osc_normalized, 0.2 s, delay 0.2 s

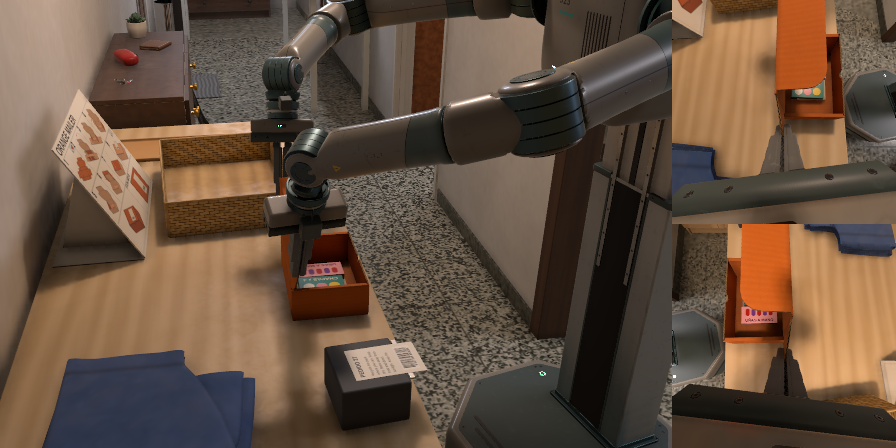R 655 -233 137, 14 33 -93, 92 -38 0, 2. L 720 52 137, -2 -36 -93, -100 7 -1, 2. Base. Camera 1075 1109 788, -33 -83 -45, -93 37 0

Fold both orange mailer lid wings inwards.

[-0.041, 0.033, -0.005, 0.011, -0.029, -0.230, 1.00, -0.051, -0.006, -0.005, -0.012, -0.017, 0.232, 1.00, 0.000, 0.000, 0.000]
